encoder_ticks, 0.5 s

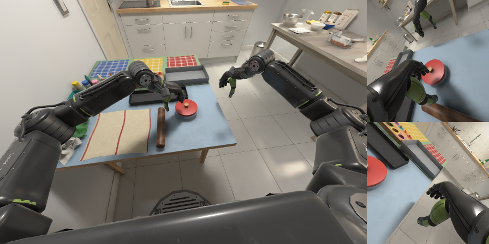R joints 65 54 -55 88 65 -68 16, 589 -308 108, 0 1 -100, 97 22 0, 70, tips 15 4 125, 21 90 126, 4 89 126, -12 90 122, -27 91 108. L joints 75 23 -72 91 71 -64 9, 519 -29 109, 0 -3 -100, -55 83 -3, 68, tips 15 -5 124, 21 -88 125, 4 -88 125, -12 -88 122, -27 -90 108. Torso joints 337. Base. Camera 97 -12 518, 60 -8 -79, -14 -99 0
2789,2657,1424,3052,2786,1275,2233,70,15,4,125,21,90,126,4,89,126,-12,90,122,-27,91,108,2904,2309,1230,3089,2860,1322,2153,68,15,-5,124,21,-88,125,4,-88,125,-12,-88,122,-27,-90,108,337,0,0,2048

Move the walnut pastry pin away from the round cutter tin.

2788,2658,1424,3052,2786,1276,2233,70,15,4,125,21,90,126,4,89,126,-12,90,122,-27,91,108,2885,2375,1262,3108,3014,1294,1892,68,15,-5,124,21,-88,125,4,-88,125,-12,-89,122,-27,-90,108,337,0,0,2048
